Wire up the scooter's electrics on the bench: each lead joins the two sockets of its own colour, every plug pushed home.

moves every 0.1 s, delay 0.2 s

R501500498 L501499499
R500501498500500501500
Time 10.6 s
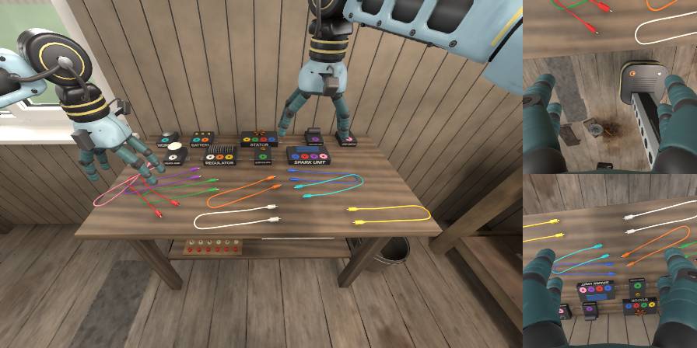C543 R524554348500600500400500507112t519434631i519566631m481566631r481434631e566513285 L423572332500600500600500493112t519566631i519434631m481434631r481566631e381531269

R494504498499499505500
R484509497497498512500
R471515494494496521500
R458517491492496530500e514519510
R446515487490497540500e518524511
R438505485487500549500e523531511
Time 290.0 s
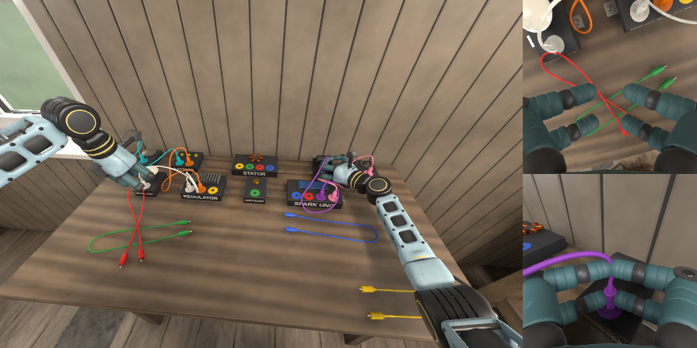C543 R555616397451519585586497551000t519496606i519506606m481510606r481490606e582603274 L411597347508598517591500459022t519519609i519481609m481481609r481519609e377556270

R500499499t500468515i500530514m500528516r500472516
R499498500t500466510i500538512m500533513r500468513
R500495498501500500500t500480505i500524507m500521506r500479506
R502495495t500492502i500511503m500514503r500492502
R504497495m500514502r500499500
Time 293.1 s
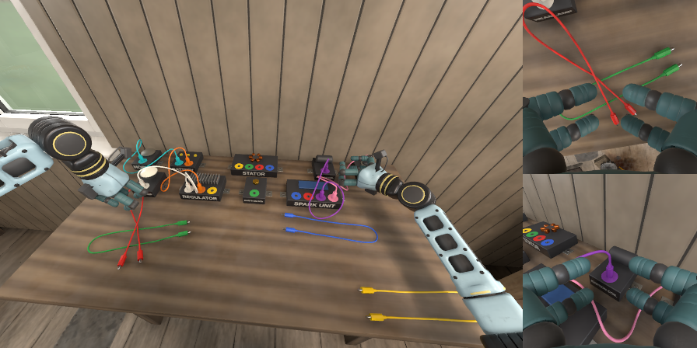C543 R564602377451525583586497551031t519477610i519524610m481524610r481476610e601601256 L408604333504599511597499476022t519519609i519481609m481481609r481519609e372555258

R529483466463507484500t500510494i500487491m500487491r500513491 L493543473496485501500
R531492463462508484500t500498502i500503503m500504503r500496503 L497533484
R533499460462509484500r500495504 L499519492
R534503458462509484500i500507505 L500509496
R536504455464509484500
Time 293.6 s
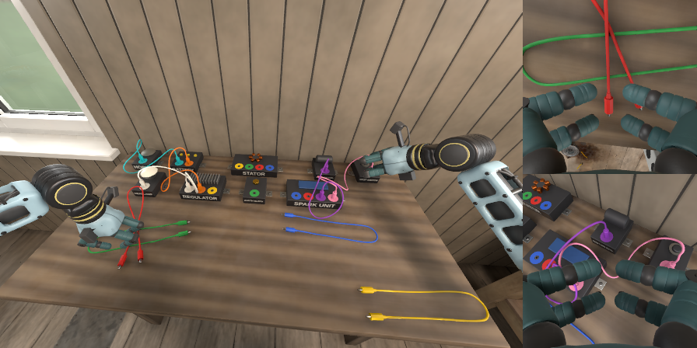C543 R575592364467571562589503545011t519485606i519512604m481512604r481488604e611583262 L404622317499600503600500509022t519519609i519481609m481481609r481519609e370553248

R537504453467510485500
R538503452476508489500 L500499499
R536502453485506493500
R530501461492504497500
R521500471
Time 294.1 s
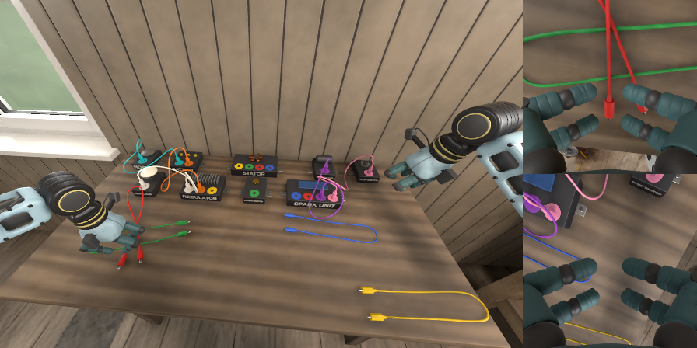C543 R591595344492597524595501531022t519481609i519519609m481519609r481481609e614574264 L404624316499600503600500509022t519519609i519481609m481481609r481519609e370553247

R512500484
hold
R501500497
hold
hold
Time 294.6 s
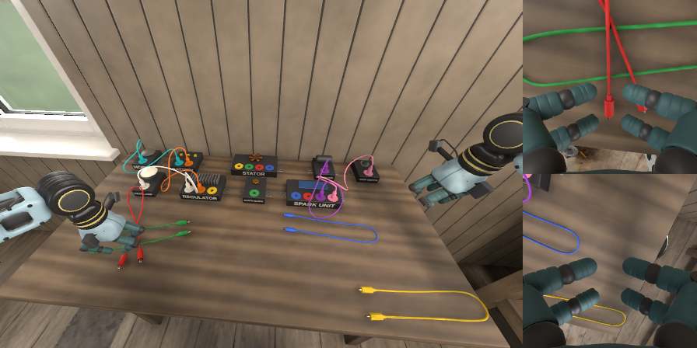C543 R600595334495598518596500527022t519481609i519519609m481519609r481481609e619571256 L404624316499600503600500509022t519519609i519481609m481481609r481519609e370553247

R500499499
L500501499502500500500
L500504499503500500500
L500509499506500500500
L500515498508500500500
L499518498508500500500
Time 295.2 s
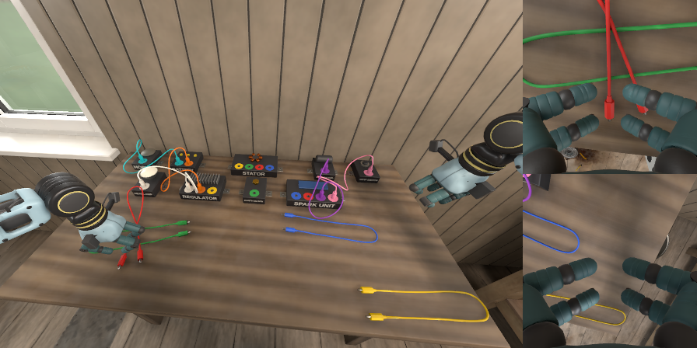C543 R600595333495598517596500527022t519481609i519519609m481519609r481481609e619571255 L404625316499600504600500509022t519519609i519481609m481481609r481519609e370553247

L499519499506500500500
L500517499504500500500
L500514499
L500508499
L500506499
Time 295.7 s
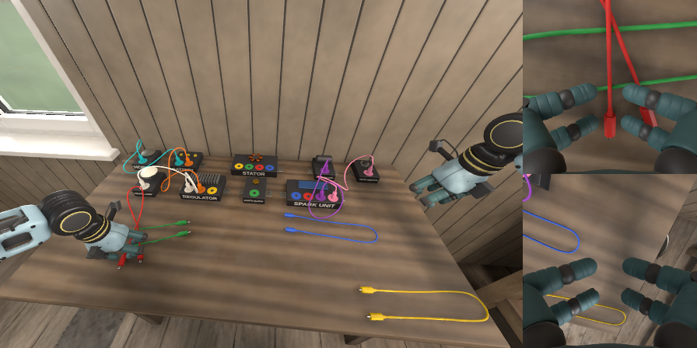C543 R600595333495598517596500527022t519481609i519519609m481519609r481481609e619571256 L404632316499599514600500509022t519519609i519481609m481481609r481519609e370552245

Lm500499502
Lr500501502
hold
Lm500498503r500502503
Lt500495500i500505500m500503503r500497503
Lm500503502r500497502
Lt500495500i500505500r500497502
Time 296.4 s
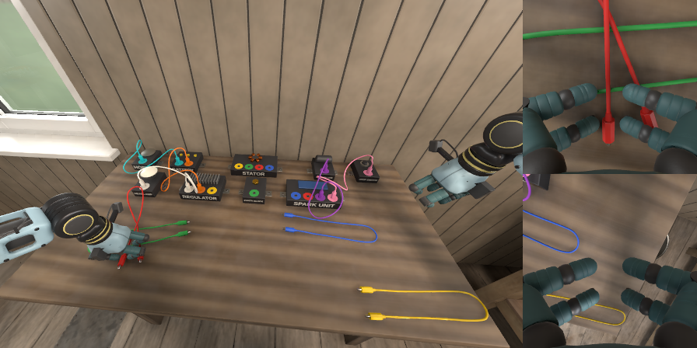C543 R600595334495598517596500527022t519481609i519519609m481519609r481481609e618571256 L404633316499599514600500509022t519519609i519481609m481482607r481518607e370553245

Lt500495500i500505500m500503502r500497502
Lt500495500i500505500m500503502r500497502
Lt500495500i500505500m500503502r500497502
Lt500495500i500505500m500498502r500502502
Lt500495500i500505500
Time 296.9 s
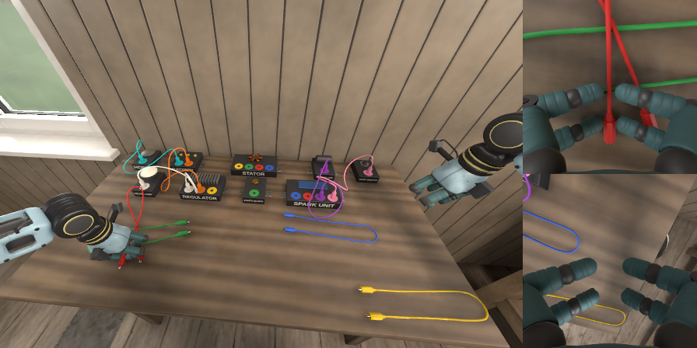C543 R600595334495598517596500527022t519481609i519519609m481519609r481481609e618571256 L404633316499599514600500509008t519511609i519488609m481486607r481514607e370553245

Lt500496500i500505500
Lt500497500i500505500
Lt500493494i500510492m500508496r500492496
Lt500487488i500519481m500517487r500483487
Lt500484482i500523472m500523478r500477478
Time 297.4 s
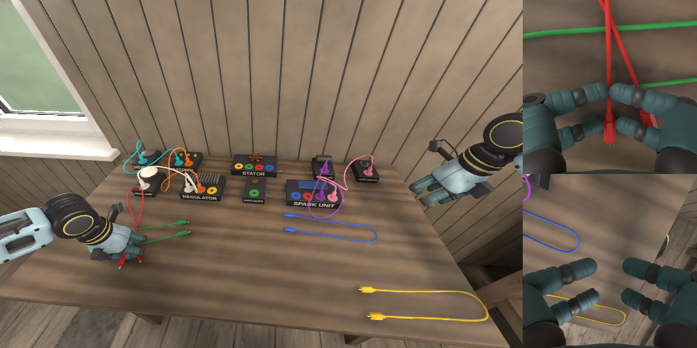C543 R600595334495598517596500527022t519481609i519519609m481519609r481481609e618571256 L404633316499599515600500509000t519507610i519491610m481486607r481513607e370553245

Lt500485485i500522475m500521481r500479481
hold
Lm500520482
hold
hold
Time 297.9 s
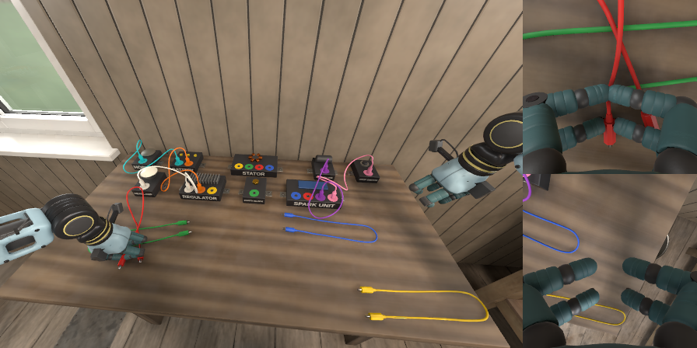C543 R600595334495598517596500527022t519481609i519519609m481519609r481481609e618571256 L404634316499599514600500509000t519505607i519494608m481489605r481510605e370553245

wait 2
L500494499
L500484499501500500500
L500468500502500500500
L500454502504501499500e499495484
L500438505507504498500
L500426510511506496500i500521476m500520480
L499419514515508496500
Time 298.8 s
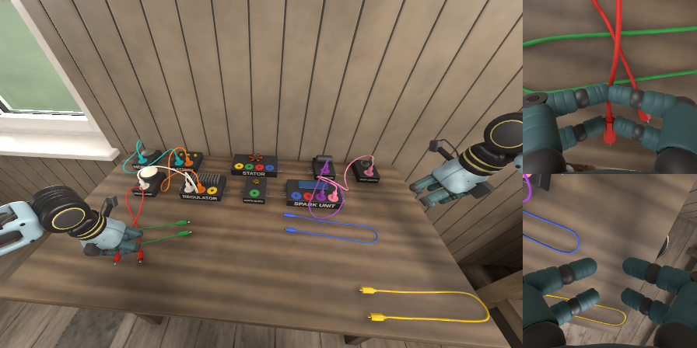C543 R600595333495598517596500527022t519481609i519519609m481519609r481481609e619571255 L404625316499599516600499509000t519504607i519494608m481489606r481510606e370551241

L499417517519509495500
L499417517520510496500
L499417517521510496500e501503491
L499417516521510497500e500505498
L499416515522510497500e499507503
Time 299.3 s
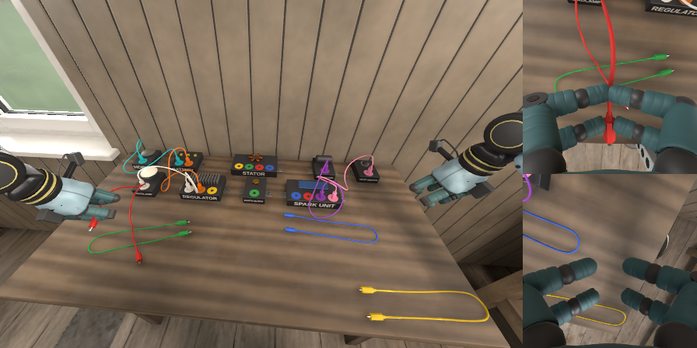C543 R600595333495598517596500527022t519481609i519519609m481519609r481481609e619571256 L404591323507592537600493497000t519504607i519494608m481489606r481510606e371549232

L500416513521510498500
L500415510521510499500
L501415508520510500500
L501414506520509501500
L502414504520509502500
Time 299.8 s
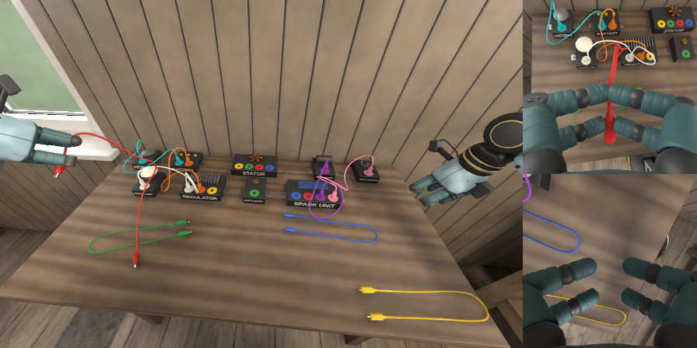C543 R600595333495598517596500527022t519481609i519519609m481519609r481481609e619571256 L404555330517577562598494480000t519504607i519494608m481489606r481510606e370551234

L506416502520509502500
L519423494517511500500
L535435485514513498500
L552456475508515495500
L564475468502516493500
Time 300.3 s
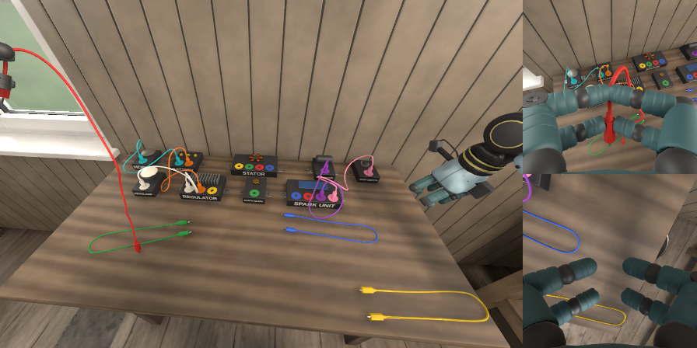C543 R600595333495598517596500527022t519481609i519519609m481519609r481481609e619571256 L406519332526558577594503466000t519505607i519494608m481489606r481510606e371548249

L570489464498517493500e505493517
L571496463495518492500e506492517
L570500463493519492500e508490519
L568501464491520492500e510491524
L564500466491521492500e511491524
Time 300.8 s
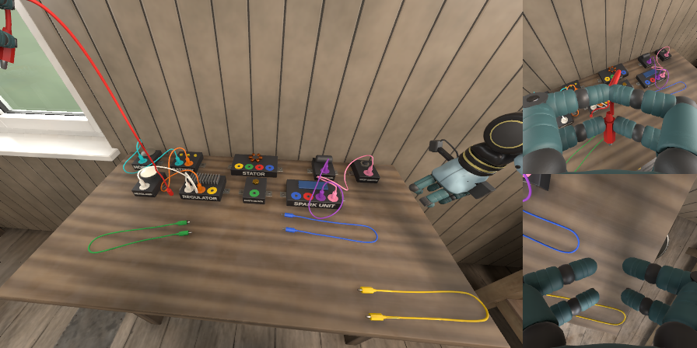C543 R600595333495598517596500527022t519481609i519519609m481519609r481481609e619571256 L433507320548551571584497446000t519505607i519494608m481489606r481510606e373544260

L558500468491520492500
L549500473493517493500
L540500477494514493500
L529500483496511495500
L519500488497508496500
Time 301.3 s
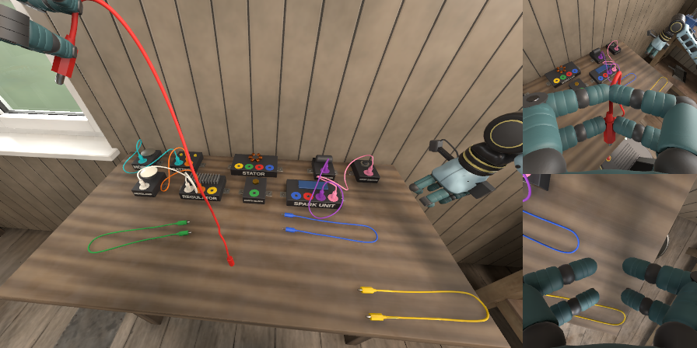C543 R600595333495598517596500527022t519481609i519519609m481519609r481481609e619571255 L460507306570552549565482426000t519505607i519494608m481489606r481510606e378540269

L510500493
hold
hold
hold
hold
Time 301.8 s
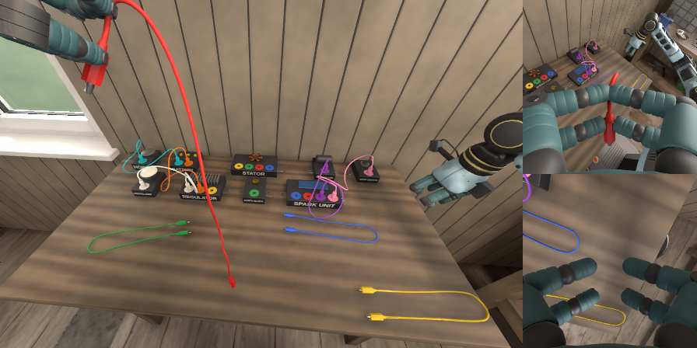C543 R600595333495598517596500527022t519481609i519519609m481519609r481481609e619571255 L468507301577550539556475421000t519505607i519494608m481489606r481510606e379540273

hold
L502505505
L504511512
L508523524501500500500
L511533535502500499500
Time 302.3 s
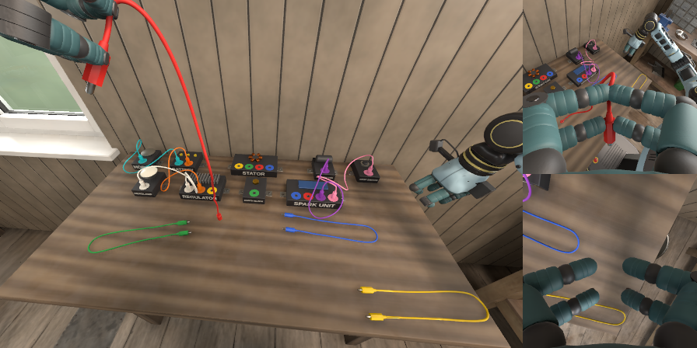C543 R600595333495598517596500527022t519481609i519519609m481519609r481481609e619571255 L469508302578550539556475421000t519505607i519494608m481489606r481510606e379540273

L515543546504500498500
L517549553505500498500
L518552556507499498500
L518553557507499498500e502519507
L518554557508499497500
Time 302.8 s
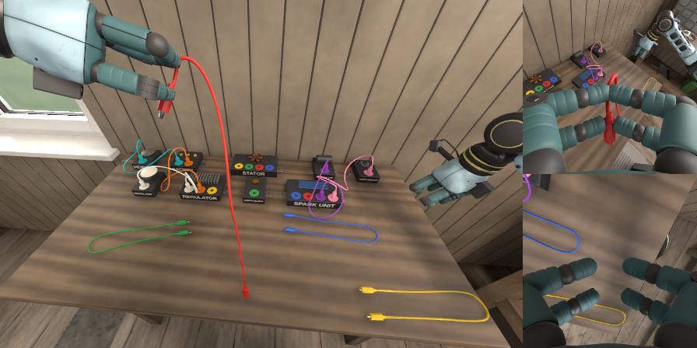C543 R600595333495598517596500527022t519481609i519519609m481519609r481481609e619571256 L474522318578547540555477420000t519505607i519494608m481489606r481510606e379547273

L518554557509499497500
L518554557510499497500
L518554557510498497500
L518554557510498497500
L518554557510498496500
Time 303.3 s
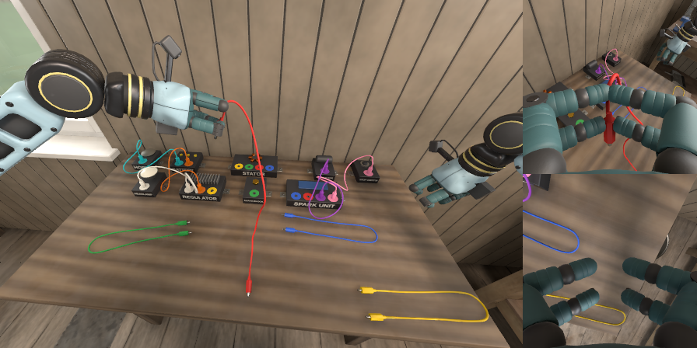C543 R600595333495598517596500527022t519481609i519519609m481519609r481481609e619571255 L482545344580540545554484418000t519505607i519494608m481489606r481510606e381556279

L518554558510498496500e527528524
L518554558509498497500
L518554558509498497500
L518556556508498497500
L517558554508497497500
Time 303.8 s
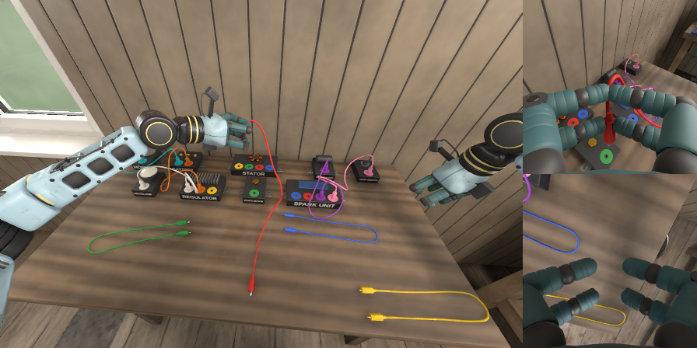C543 R600595333495598517596500527022t519481609i519519609m481519609r481481609e619571255 L490568369581529551555492417000t519505607i519494608m481489606r481510606e392568288

L515561551507497498500
L513560544505497498500
L511557536
L508545525502498499500
L505532516
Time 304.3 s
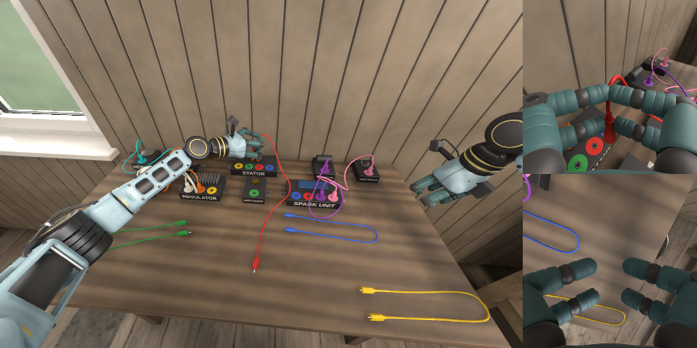C543 R600595333495598517596500527022t519481609i519519609m481519609r481481609e619571255 L497592392581521555556499417000t519505607i519494608m481489606r481510606e413585296

L503518508
hold
hold
hold
hold
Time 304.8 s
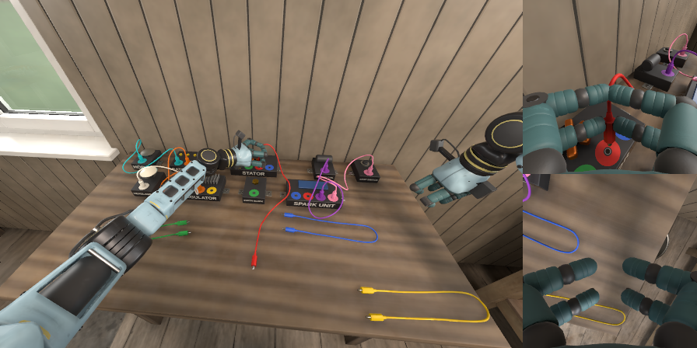C543 R600595333495598517596500527022t519481609i519519609m481519609r481481609e618571255 L499606400581519556557500418000t519505607i519494608m481489606r481510606e427590297

hold
hold
L498499498
L498498498
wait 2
L499499499
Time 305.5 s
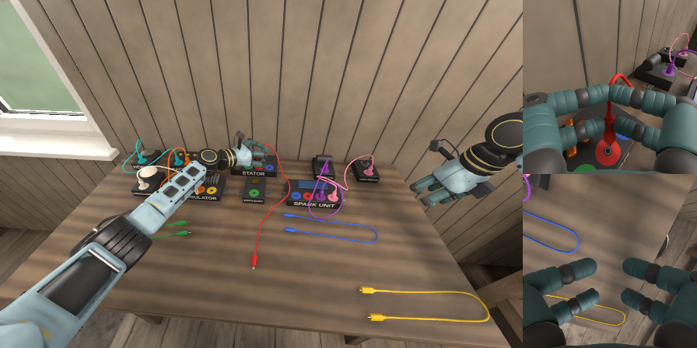C543 R600595333495598517596500527022t519481609i519519609m481519609r481481609e618571255 L499606400580519556557500418000t519505607i519494608m481489606r481510606e426590297

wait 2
L499503499
L499507500501500499500
L500510500
L500510501
L500510500500500499500
L499509500
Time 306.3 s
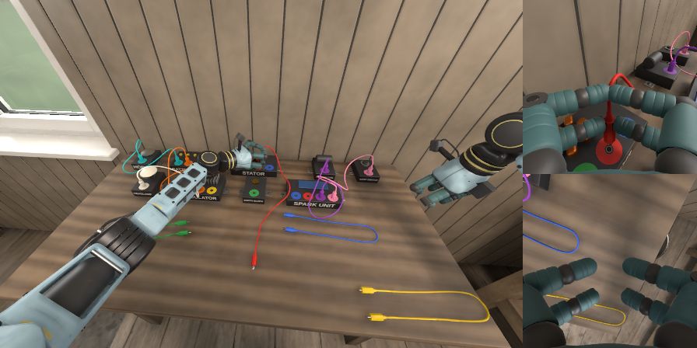C543 R600595333495598517596500527022t519481609i519519609m481519609r481481609e618571255 L499608400581518556557500418000t519505607i519494608m481489606r481510606e428591297

L500507499
L500506499
L500505500
L500504500
L499504499
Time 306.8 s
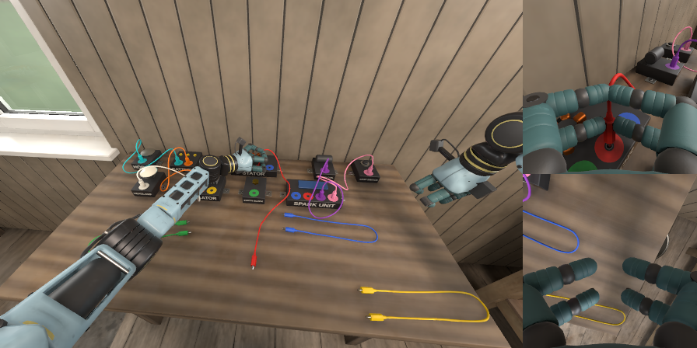C543 R600595333495598517596500527022t519481609i519519609m481519609r481481609e618571255 L499612401581518556557500418000t519505607i519494608m481489606r481510606e431592297

L498505498
L495506496
L493508494
L492510494
L492512494r500480480
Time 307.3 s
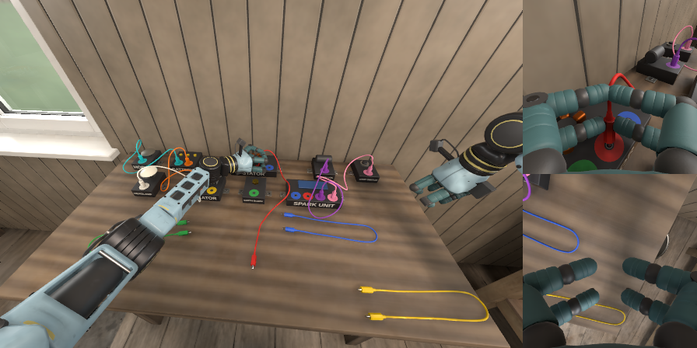C543 R599595333495598517596500527022t519481609i519519609m481519609r481481609e618571256 L499613401581517556557500418000t519505607i519494608m481489606r481510606e432592298

L493515495i500522475
L494516496
L495517497
L497514498
L498514498500500500500
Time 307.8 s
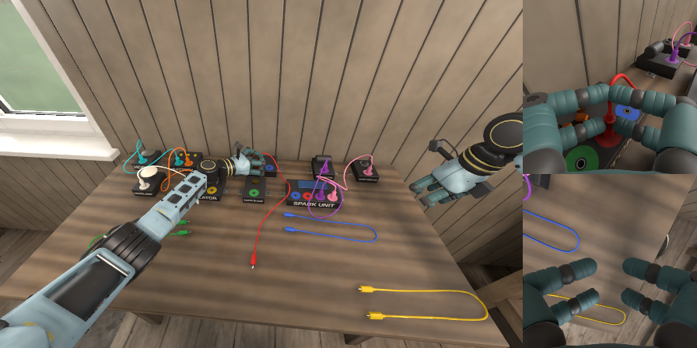C543 R599595334495598517596500527022t519481609i519519609m481519609r481481609e618571256 L497615400581517556557500418000t519505607i519494608m481489606r481510606e431593297

L498513498i500522476m500520482r500481481
hold
Li500522475m500520481
Lr500481481
hold
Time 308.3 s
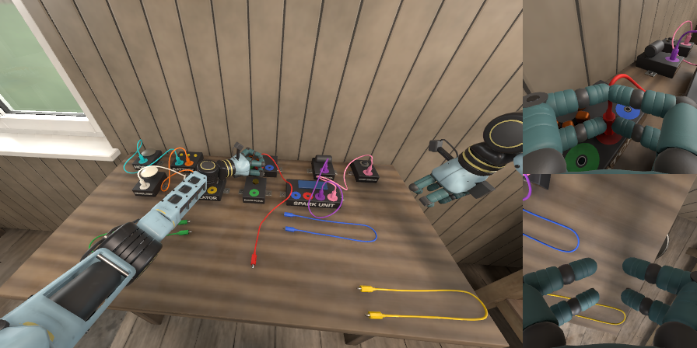C543 R600595334495598517596500527022t519481609i519519609m481519609r481481609e618571257 L497615400581517556557501418000t519505607i519494608m481489606r481509606e431594298

L498510499t500488488i500520478m500518484r500483484
L499506498t500497495i500509489m500509493r500492493
L499503498t500510500i500493498m500497501r500504501
L499500498t500514502i500487501m500492503r500509503
L499498499501500499500t500515503i500485502m500490504r500511504
L500494498t500508502i500487502m500491504r500510504
L499495497t500502501i500495501r500505502
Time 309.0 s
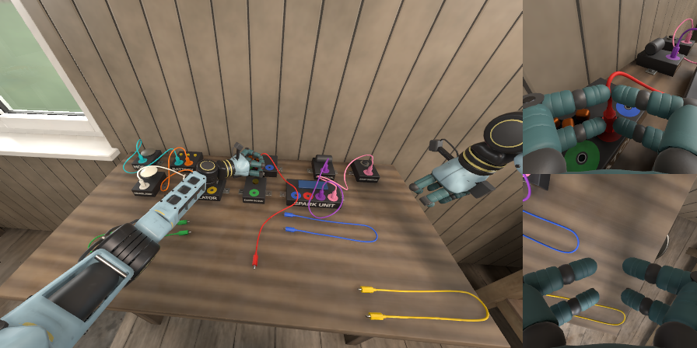C543 R600595334495598517596500527022t519481609i519519609m481519609r481481609e618571256 L497616399581519556557500418006t519512607i519490607m481488606r481512606e430594296

L497497496i500499500m500498501r500501500
L494498495i500502500m500501500r500499499e493499499
L490497493
L485492490r500499500
L481482487r500499500
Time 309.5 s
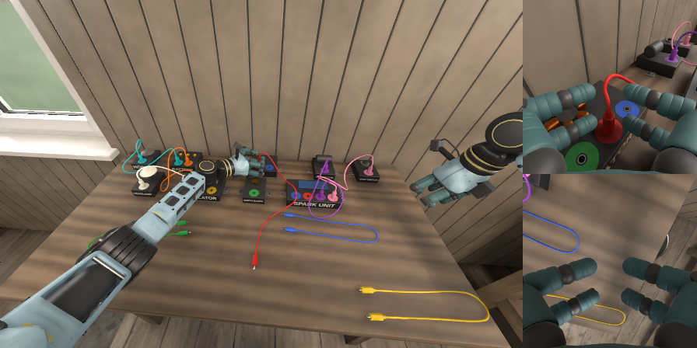C543 R600595333495598517596500527022t519481609i519519609m481519609r481481609e618571255 L496615398581517557557501418023t519519609i519480609m481480610r481520609e428594295

L477468484499500501500
L473452481496500504500
L469444476491499506500
L465447470485497508500
L461461463480495509500
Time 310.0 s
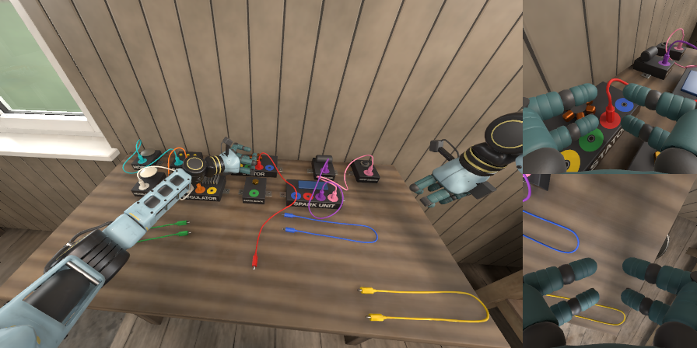C543 R600595333495598517596500527022t519481609i519519609m481519609r481481609e618571255 L488605393580519557558500418022t519519609i519481609m481481609r481519609e413592292

L459479458477492510500e451452481
L457494454474490510500
L457503453473488511500
L457508453473487511500
L458510453474485511500
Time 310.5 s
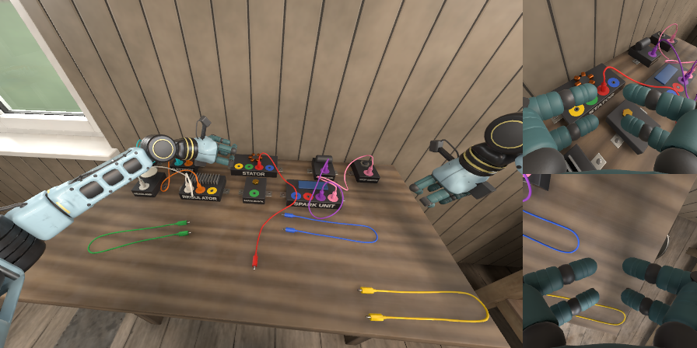C543 R600595333495598517596500527022t519481609i519519609m481519609r481481609e619571255 L472591378571545555566486426022t519519609i519481609m481481609r481519609e389572285

L457510453475484512500
L457510452475482512500
L456510452477481512500
L455510450478481512500
L453510449481481512500
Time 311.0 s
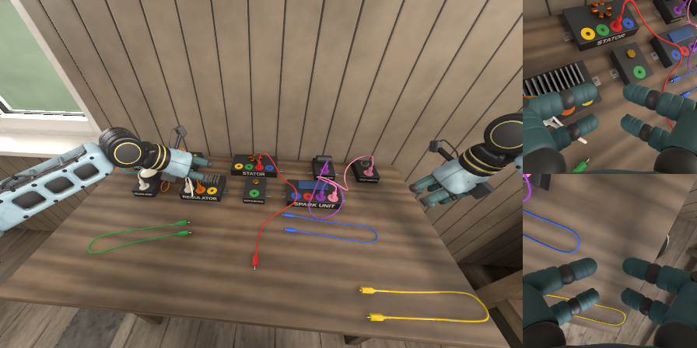C543 R600595333495598517596500527022t519481609i519519609m481519609r481481609e619571255 L454596357550574546583474451022t519519609i519481609m481481609r481519609e378562272

L451509447483481511500
L452508447486484509500
L455507449490487506500
L463506456494492503500
L473504466e497486459
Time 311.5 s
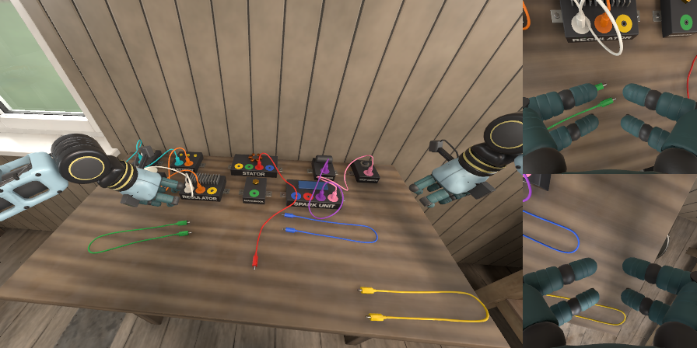C543 R600595333495598517596500527022t519481609i519519609m481519609r481481609e619571255 L434601335526590534596479483022t519519609i519481609m481481609r481519609e372555256

L483502478498498500500
L491501489
hold
hold
hold
